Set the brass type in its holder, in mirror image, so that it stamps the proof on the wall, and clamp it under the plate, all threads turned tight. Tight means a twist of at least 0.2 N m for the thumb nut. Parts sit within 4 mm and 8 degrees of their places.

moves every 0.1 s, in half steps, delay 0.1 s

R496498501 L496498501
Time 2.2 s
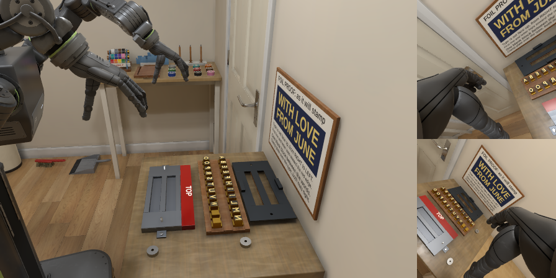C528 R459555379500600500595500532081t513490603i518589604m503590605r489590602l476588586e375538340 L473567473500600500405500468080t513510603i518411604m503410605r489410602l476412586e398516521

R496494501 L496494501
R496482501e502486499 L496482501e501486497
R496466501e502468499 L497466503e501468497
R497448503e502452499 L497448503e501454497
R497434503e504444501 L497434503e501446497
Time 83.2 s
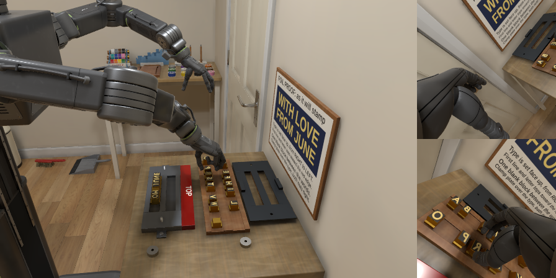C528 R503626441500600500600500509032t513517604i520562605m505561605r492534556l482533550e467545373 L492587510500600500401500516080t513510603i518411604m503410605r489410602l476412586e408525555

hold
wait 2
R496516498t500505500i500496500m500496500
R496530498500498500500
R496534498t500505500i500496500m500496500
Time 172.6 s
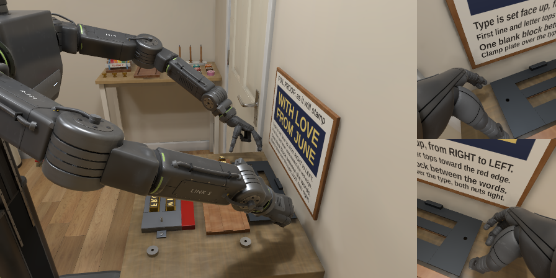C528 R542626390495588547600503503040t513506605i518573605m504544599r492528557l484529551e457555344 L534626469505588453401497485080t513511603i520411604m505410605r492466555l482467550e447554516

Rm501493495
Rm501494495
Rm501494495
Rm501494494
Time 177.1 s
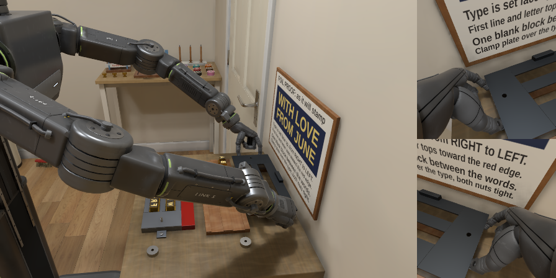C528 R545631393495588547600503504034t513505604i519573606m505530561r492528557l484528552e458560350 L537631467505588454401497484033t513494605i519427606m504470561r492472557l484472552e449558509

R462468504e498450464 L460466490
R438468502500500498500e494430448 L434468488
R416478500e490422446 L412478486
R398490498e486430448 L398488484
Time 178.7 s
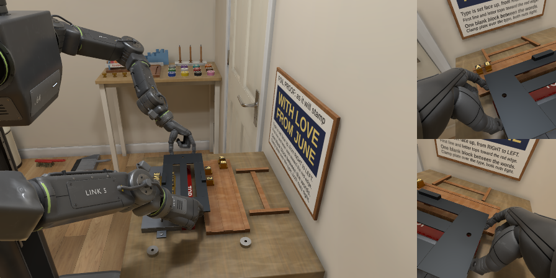C528 R489627387496589546600503503034t513505604i519573606m505530561r492528557l484528552e426552312 L481627461505589454401497484033t514494605i519427606m504470561r492472557l484472552e424561542

R430516500t503502501i499502499 L432514490e476522506
R454514502t508500501i503499500 L454514492e486516502
Rt511497501i504496501 L474510494
R486504504
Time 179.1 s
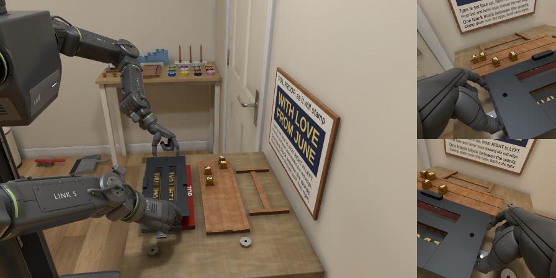C528 R475629386496588546600503503032t508508605i514576604m505530561r492528557l484528552e420552309 L467629459505588454401497484033t515494605i520427606m504470561r492472557l484472552e419564544

hold
R494498506
hold
hold
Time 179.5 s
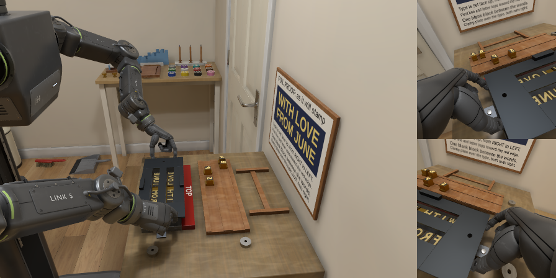C528 R473629386495588546600503504034t511505605i516572605m505530561r492528557l484528552e419552309 L466629459505588454401497484033t514494605i520427606m504470561r492472557l484472552e419564544

R498500508 L498502496
R500506510500500502500 L498508498498500502500
R500510510 L500512498
R498510510 L500512498
hold
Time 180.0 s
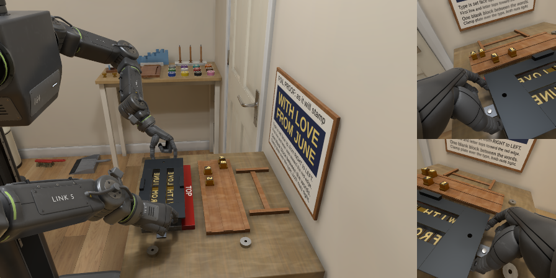C528 R474630386495588546600504504034t511505605i516572605m505530561r492528557l484528552e419552310 L466631460504588453401496484033t514494605i520427606m504470561r492472557l484472552e419565544

hold
hold
hold
R498502506 L498500494
R498504506 L498504494
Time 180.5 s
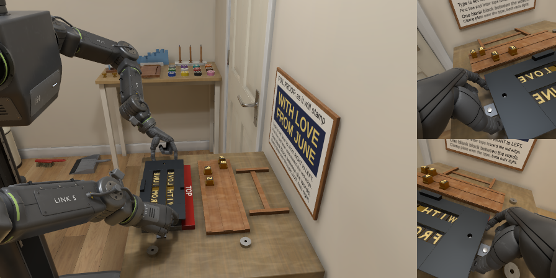C528 R474631387494588546600504504034t511505605i516572605m505530561r492528557l484528552e420553310 L466632460504588453401496484033t514494605i520427606m504470561r492472557l484472552e418565544

R498506506498498498500 L498506494500500500500
R496504506494498498500 L498506494504500500500
R496504508484500498500 L498502494514500500500
R496502510476500498500 L498502492524500502500
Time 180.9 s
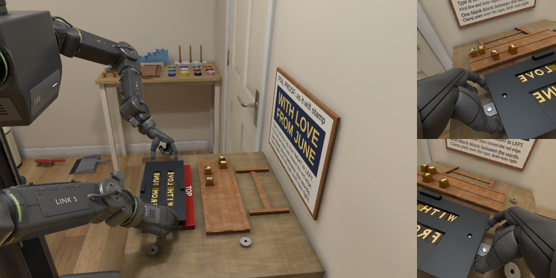C528 R474633386495589545600504504034t511505605i516572605m505530561r492528557l484528552e420554310 L466633460504589454401496484033t514494605i520427606m504470561r492472557l484472552e419566543

R496502512466500498500 L498500490534500502500
R496502512462500496500 L498500490540500504500t500499500i497500500e556498456
R496502512460500496500t503501500i502501500 L498502490540500504500t500499500i496501499e558496452
R496504512462500496500t504501500i503502501 L498504490538500504500t500499500i495502499e554500450
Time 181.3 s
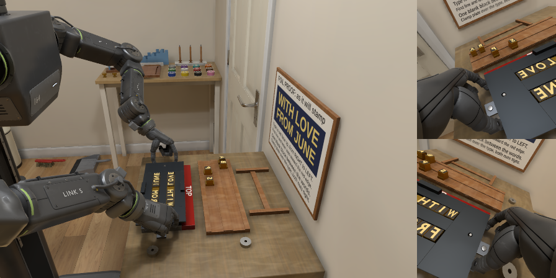C528 R474633387496595530600503503034t511505605i517572605m505530561r492528557l484528552e424555312 L466634460503595468401497483033t513494605i519426606m504470561r492472557l484472552e424566539

R496506510468500498500i504502501 L500506492532500504500t502500500
R496510508476500498500t505501501i504501501 L498504496524500502500t505500500i500501499
R498512506t506500500i503502500 L498504500t508501500i504500500
R498514502i502503500 L498504506
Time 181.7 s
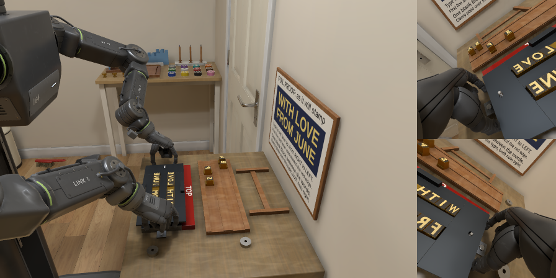C528 R474633386499599514600501502033t511505605i518572606m505530561r492528557l484528552e428557315 L466635459501599485402498483032t509494604i514428605m504470561r492472557l484472552e431567532

R498514494500500504500t506500500i501504500 L498502514498500500500
R498508484506500504500t506500500i500505500 L498496520492500500500
R500496480512500506500t506500500i498505500 L498482522486500500500t500501500i500499501
R500478480518500506500i496504500 L498466522482500498500t498500500i500499501
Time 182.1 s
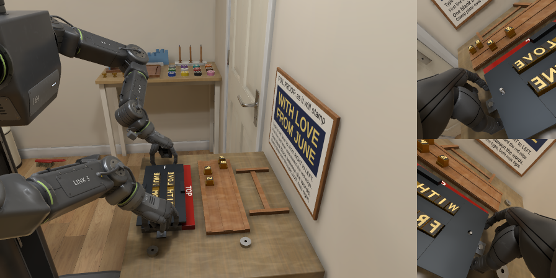C528 R474633386500599512600500503033t514505605i520573605m505530561r492528557l484528552e428557315 L466635461501599487401498483032t516494605i518428605m504470561r492472557l484472552e430566533

R500452486518500504500t500500499i498499500 L496450516482500498500
R496440492516500502500t497500499i500497500 L494442510484500498500
R496454496t496500500i501496500 L496454506488500498500
R498472498506500500500t497500500
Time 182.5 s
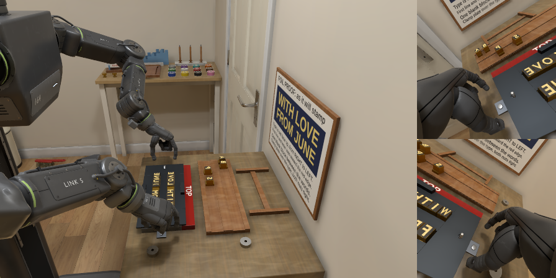C528 R474629383497598521600503503034t517506604i517576605m505530561r492528557l484528552e423553311 L466629463501598478401498483033t514494605i518426606m504470561r492472557l484472552e426563540

hold
hold
hold
hold
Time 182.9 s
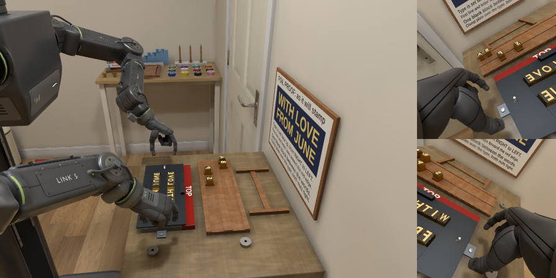C528 R474625383497597524600503503033t514506605i518573605m505530561r492528557l484528552e421551310 L466626463502597475401497483033t514494605i518427606m504470561r492472557l484472552e424561541

hold
hold
hold
R500500500 L500500500
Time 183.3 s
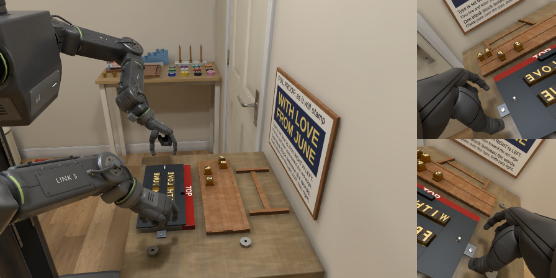C528 R474625383497597524600503503033t514506604i518573605m505530561r492528557l484528552e421551310 L466626463502597475401497483033t514494605i518427606m504470561r492472557l484472552e424561541

Le506494498
R498500500
hold
L498500502
hold
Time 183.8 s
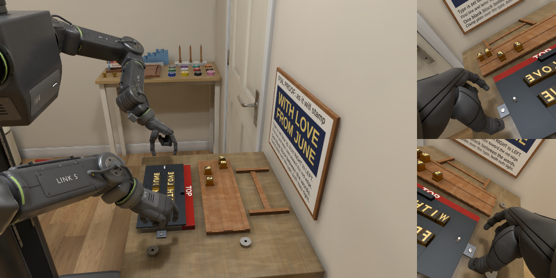C528 R474625383497597524600503503033t514506604i518573605m505530561r492528557l484528552e421551310 L466626463502597475401497483033t514494605i518427606m504470561r492472557l484472552e425561541

hold
R496500496498478494500t499504500i502496500m499515533r499506499l498505498 L504492516504508498500t499495500i502503500m500485533r499494499l499496498
R494502488494454488500m500536545 L508486532508516496500m501464544
R490502480490422482500t499504500i502495500l499504499 L516476554514526496500i502503500
R486502474488402480500t499504500i501495500e478464486 L520470568518534494500t500496500i501504500
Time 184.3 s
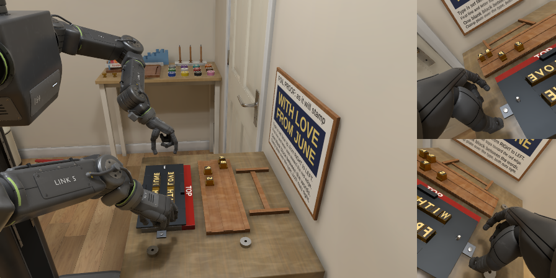C528 R474626382497597522599500512034t513508605i519570605m504539590r492532556l482532550e420550309 L467625465502597477401499486034t513491605i519429606m504460590r492468556l482469550e424559542

R488500476490404480500t500504500e490460490 L520470568518534494500t500497500i500504500
R492498478492416482500i500499500m501500500r500500499 L518474560514530496500t500501500i500501500m500498501
R494496482494428486500t500501500i500499500m500501500 L516476550512526498500t500496500i500502500m500502500r500500499
R496496480494434486500t500501500 L514478546512524498500t500499500i500502500m500500501
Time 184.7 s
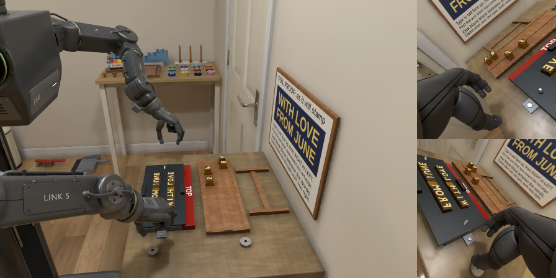C528 R472627378497599514580494559041t513512605i520566605m505565606r491533556l482533550e417544307 L470621476501599485400502504042t513488605i520432606m505434605r491466556l482468550e418551549

R496496480492434488500m500501500e508484502 L514478546512524498500m500499500
R496496482492430488500e504502502 L514478548512524498500m500499500
R492496484492426490500e506514504 L514478548512524498500
R490500488494424492500 L516478548512524498500
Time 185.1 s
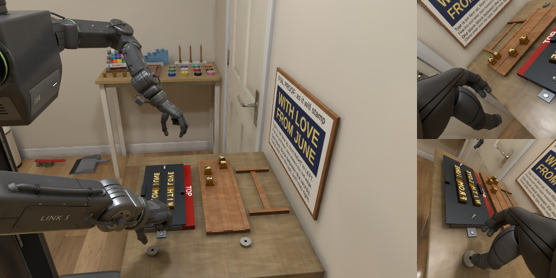C528 R472627374499600509553493584040t513513605i520565605m505566605r492533555l482533550e419541308 L473618483500600492402502518040t513487605i520434606m505434605r491467555l482468550e414546552

R490510488494426494500 L516478548512524500500
R490514490494438496500 L512482540510520500500
R494512492496460496500 L508488528e494478504
hold
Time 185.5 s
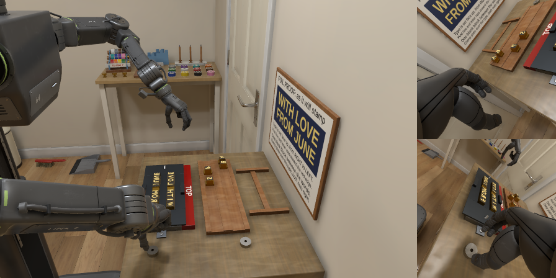C528 R470628372500600504516496599040t513513605i520565605m505566605r492533555l482533550e421544309 L475614491500600498405501531040t513487605i520434606m505434605r491467555l482468550e411541554

hold
R496498500500498500500
hold
hold
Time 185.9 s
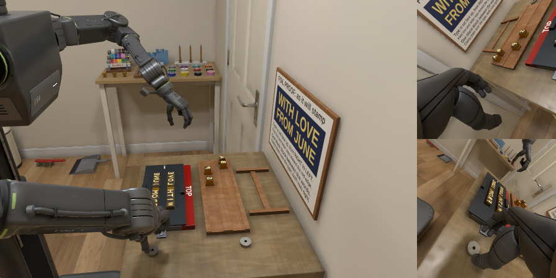C528 R470629371500600504508496600040t513513605i520565605m505566605r492533555l482533550e422544309 L476614493500600500406500533040t513487605i520434606m505434605r491467555l482468550e410539554

R500526502t500505500i500495500m500495500
R500548502
R500552500t500505500i500495500m500495500
R500538500t500504500i500495500m500495500
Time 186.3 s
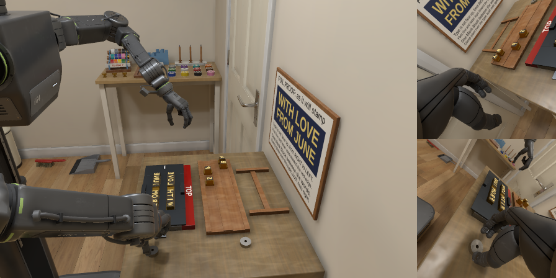C528 R470633372500600504508496600032t513517605i520561605m505561605r492533555l482533550e424545310 L476614493500600500406500533040t513487605i520434606m505434605r491467555l482468550e410539554

R498522500t500504500i500495500m500495500
Rt500504500i500495500m500495500
R498502500t500504500i500495500m500494500
Rt500505500i500495500m500494500
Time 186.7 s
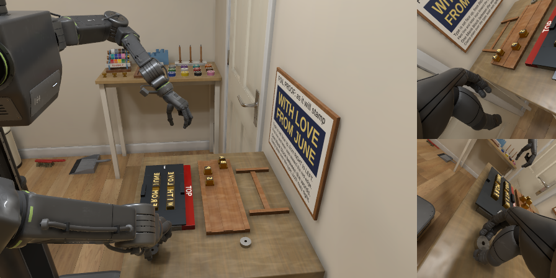C528 R470637372500600504508496600023t513520605i520556605m505556606r492533555l482533550e426548311 L476614493500600500406500533040t513487605i520434606m505434605r491467555l482468550e410539554

Rt500501500i500495500m500500499
Rt500505499i499498500m500497499 L498500500500502500500
Rt501512497i499496498m500494497r500501499l500500498
Rt501519494i498493497m499491496r500500497
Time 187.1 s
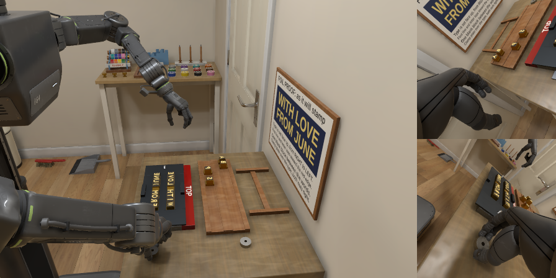C528 R470637372500600503508497600021t513520605i520553606m505555606r492533555l482533550e426548311 L476614493500600500406500533040t513487605i520434606m505434605r491467555l482468550e410539554

R498494500t501520494i499492497m499491496l501500498
R498484500i499492497m499490496r500500498l501500498 L498498500
R498470500t501516496i499493498m500492497r500500498
R498456506t501513497i499495499m500493498r500500498l500500498
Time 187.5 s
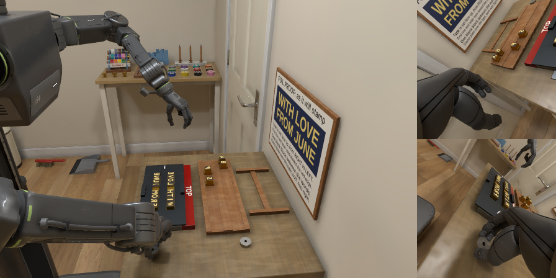C528 R470636372500600504508496600019t513522604i520552605m505554605r492534552l482533547e425547311 L476614493500600500406500534040t513487605i520434606m505434605r491467555l482468550e410539554

R496444530500502500500r500500498l500500498
R496436560500506500500r500500498e514474504
R494450600500510500500i499494498r500500498l500501498
R494468634500512500500
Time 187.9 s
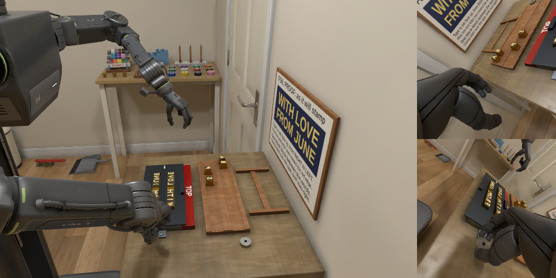C528 R470627377500600503509497599019t512522605i520553605m505554606r492533550l482533545e424544310 L476614493500600500406500534040t513487605i520434606m505434605r491467555l482468550e410539555

R492486656500514500500t501515496i499493498m500491497r500501498l500501498
R490492664502514500500t501517495m500491496
R488496668502516500500t502519494i499492497m500490496l500501499
R486496668502516500500r500501499
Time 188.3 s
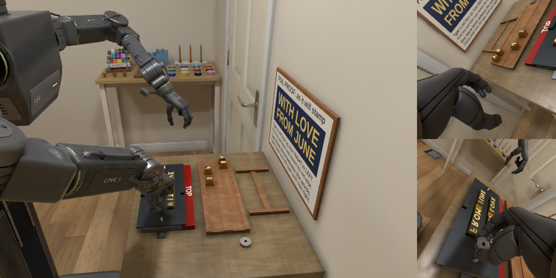C528 R470625401500600502517498599019t512522605i520552605m505554606r492534548l482534543e437543318 L476614493500600500406500534040t513487605i520434606m505434605r491467555l482468550e410539554

R488496670502516500500
R488496670504516498500r500501499
R490492670504518498500
R492488666504518498500
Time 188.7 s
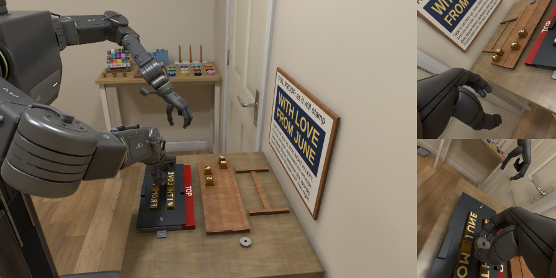C528 R468625427500600502524498597018t512522604i520552605m505554606r492535547l482535543e452550334 L476614493500600500406500534040t513487605i520434606m505434605r491467555l482468550e410539555

R492484646502516498500
R492486618502512498500e534534604
R494490576e520520568
R496494538e510510536
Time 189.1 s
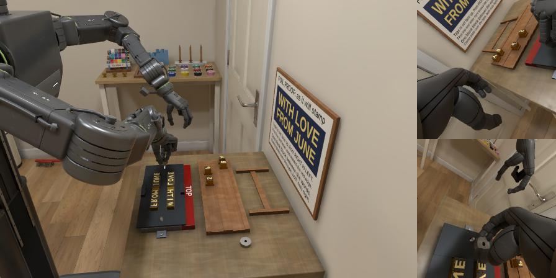C528 R467623450501600502532497595018t512522604i520552605m505554606r492535547l482535543e459559352 L476614493500600500406500534040t513487605i520434606m505434605r491467555l482468550e410539555

Rt501516495i499494498m500491496r499501500e502506514
Rt501513497i499495499m500493497
hold
hold
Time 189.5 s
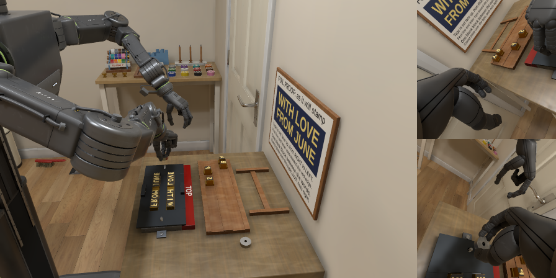C528 R467622453501600503533497594019t512522604i520553605m505554606r491536547l482535543e460560357 L476614493500600500406500534040t513487605i520434606m505434605r491467555l482468550e410539555

hold
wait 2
R500498496
hold
hold
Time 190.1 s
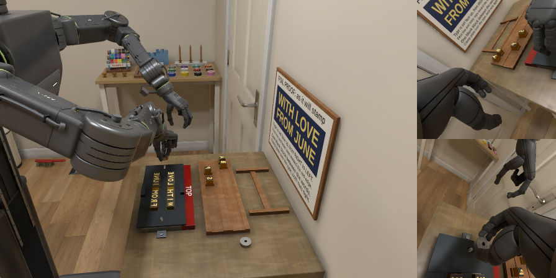C528 R467622453501600503533497594019t512522605i520552605m505554606r491536547l482535543e460560357 L476614493500600500406500534040t513487605i520434606m505434605r491467555l482468550e410539555

hold
R496508498
R494518498500500498500
R494526498
R494528498
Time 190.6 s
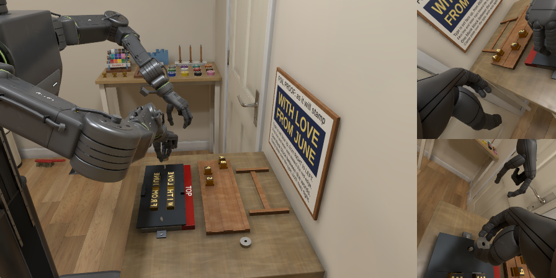C528 R467623453501600503533497594019t512522605i520552605m505554606r491536547l482535543e460561357 L476614493500600500406500534040t513487605i520434606m505434605r491467555l482468550e410539555

R496526498
R498520498
R498516498
R498512498
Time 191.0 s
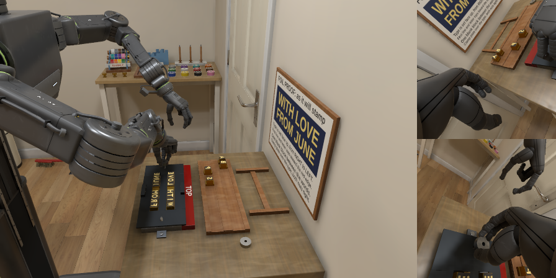C528 R467627453502600503533497594019t512522605i520552605m505554606r491536547l482535543e459564357 L476614493500600500406500534040t513487605i520434606m505434605r491467555l482468550e410539555

R498512498
R498512498500506498500
R498510500500526498500
R498506500500552500500e480548508
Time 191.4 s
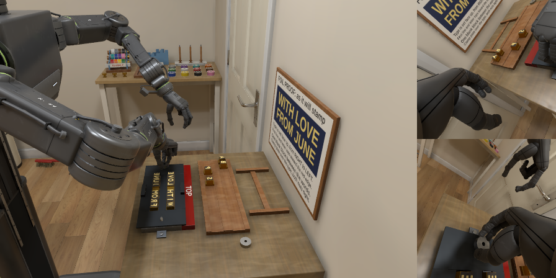C528 R467630453502600503533497594019t512522605i520552605m505554606r491536547l482535543e459565357 L476614493500600500406500534040t513487605i520434606m505434605r491467555l482468550e410539555

R498502500500584500500t502514496
R500500500500604500500t503515496i498493498m499492497
R500500498500604498500t504517495m499490497
R500498500500590498500t503518494i498492497m499489496e482548554
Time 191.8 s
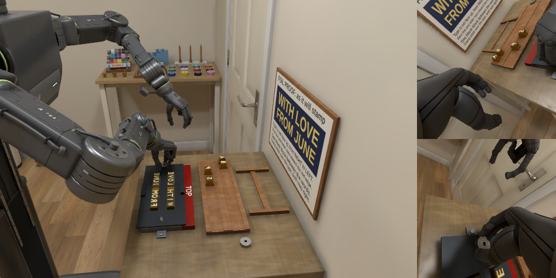C528 R467631453502600501565497576019t512522604i520552605m505555605r491536547l482535543e455575360 L476614493500600500406500534040t513487605i520434606m505434605r491467555l482468550e410539555

R496498504502576500500i499492497m500490496e542454576
R498500498500560498500e572396586
R502500494500538498500m500489496e564398566
R502498492498520498500
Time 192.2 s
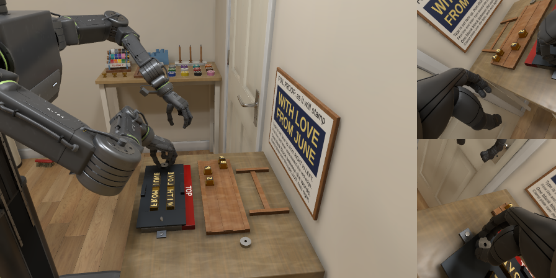C528 R467631454503600501592497540017t512524604i520551605m505555606r491536547l482535543e457574370 L476614493500600500406500534040t513487605i520434606m505434605r491467555l482468550e410539554

Rt503514496i499495498m500490496
Rt502512497i499496499m500492497
Rt501512497
Rt500513497i499495499m500491497
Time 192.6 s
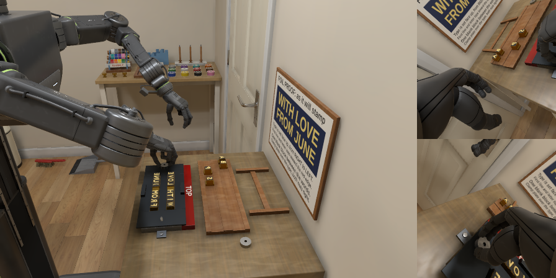C528 R467631453504600500595497532018t514523604i520552605m505555606r491536547l482535543e462566375 L476614493500600499406500534040t513487605i520434606m505434605r491467555l482468550e410539555

R498500496t500507498i499497499m500496498
Rt499500500i500499500m499500500
Rt500499500i500501500m500501500
Rt500499500i500502500m500502500
Rt500498500m500502500
Rt499497500i500502500m500503500
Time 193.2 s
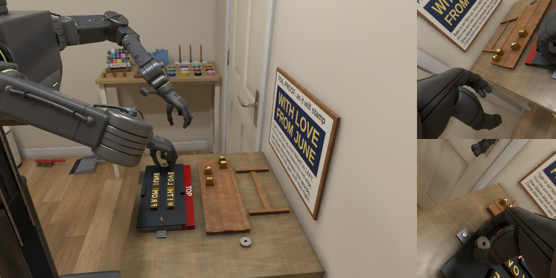C528 R467631453504600500595497532021t514521605i520553605m505556606r491536547l482535543e462566375 L476614493500600500406500534040t513487605i520434606m505434605r491467555l482468550e410539554

Rt499492500i500509500m500507500r500499503l500499502
Rt499494500i500510500
Rt499497500i500507500r500498506l501498505
Rl500499502
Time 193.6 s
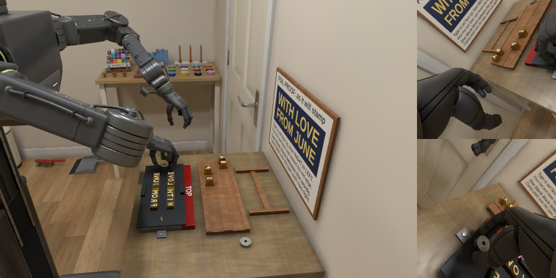C528 R467631453504600500595497532034t513515605i520561605m505562606r491535549l481534544e462566375 L476614493500600500406500534040t513487605i520434606m505434605r491467555l482468550e410539554

Rr500500503
Rr500500502l500500501
R498496498l501500502
R498490498r500500502e504490502
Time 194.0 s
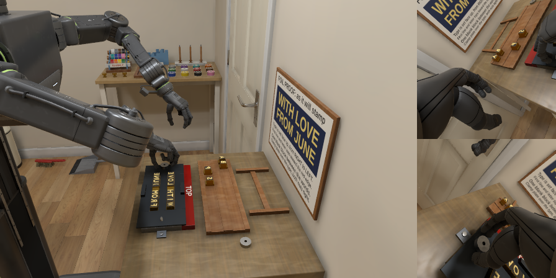C528 R467631453504600500595497532036t513515605i520564605m505564606r491534553l481533547e462566375 L476614493500600500406500534040t513487605i520434606m505434605r491467555l482468550e410539555

R498480498e510476506
R498470498l500500501e516460508
R508470486l500500501e520442500
R526478464e518436482
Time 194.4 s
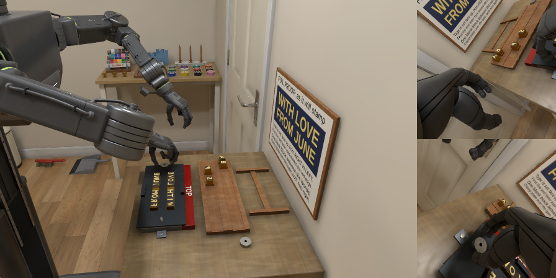C528 R467628453504600500595497532036t513515605i520564605m505564606r491534555l482533549e463563375 L476614493500600500406500534040t513487605i520434606m505434605r491467555l482468550e410539555

R548490434e512438446
R570496404e502444410
R588498382e486462382
R596498370502498500500
